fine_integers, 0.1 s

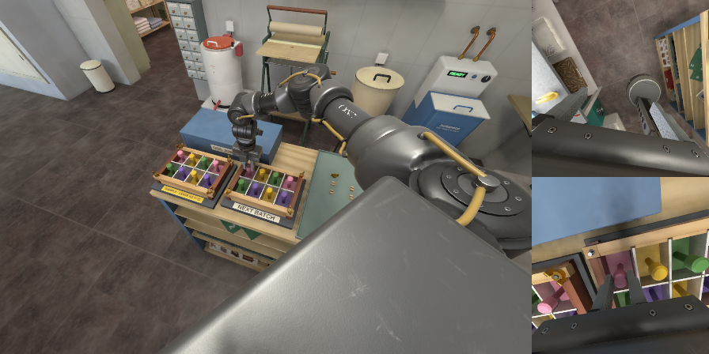R 600 -312 952, 0 0 -100, -83 -56 0, 24. L 415 481 1359, 0 0 -100, 0 -100 0, 110. Base. Head -36 53. Camera 110 -44 1609, 49 -36 -80, -59 -81 0
59960,-31174,95165,-27785,14654,54,2371,41464,48066,135861,31415,-2,-4,11000,0,0,0,-6305,9208

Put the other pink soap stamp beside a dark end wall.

59978,-31163,95151,-27796,14656,59,3671,41450,48059,135865,31414,-2,-9,11000,21,0,-1,-6301,9208
